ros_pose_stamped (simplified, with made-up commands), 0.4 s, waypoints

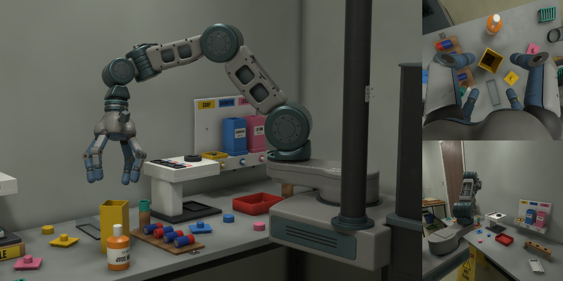R 498 373 180, -20 24 -95, 91 40 -9, 101, tips 0 -60 157, 60 0 157, 0 60 157, -60 0 157. Base. Camera -803 1274 528, 71 -68 -16, -69 -72 -1
pose: {position: {x: 0.4982, y: 0.3729, z: 0.1795}, orientation: {x: -0.547, y: -0.822, z: -0.046, w: 0.152}}
gripper: {position: 0.1012}
thumb: {thumb_x: 0.0000, thumb_y: -0.0602, thumb_z: 0.1573}
index: {index_x: 0.0598, index_y: 0.0000, index_z: 0.1573}
middle: {middle_x: 0.0000, middle_y: 0.0600, middle_z: 0.1573}
ring: {ring_x: -0.0602, ring_y: 0.0000, ring_z: 0.1572}
base: {forward: 0.0000, left: 0.0000, turn_left: 0.000}

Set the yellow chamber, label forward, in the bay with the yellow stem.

pose: {position: {x: 0.4966, y: 0.3603, z: 0.1509}, orientation: {x: -0.711, y: -0.663, z: -0.022, w: 0.231}}
thumb: {thumb_x: 0.0000, thumb_y: -0.0598, thumb_z: 0.1567}
index: {index_x: 0.0600, index_y: 0.0000, index_z: 0.1573}
middle: {middle_x: 0.0000, middle_y: 0.0597, middle_z: 0.1571}
ring: {ring_x: -0.0605, ring_y: 0.0000, ring_z: 0.1568}
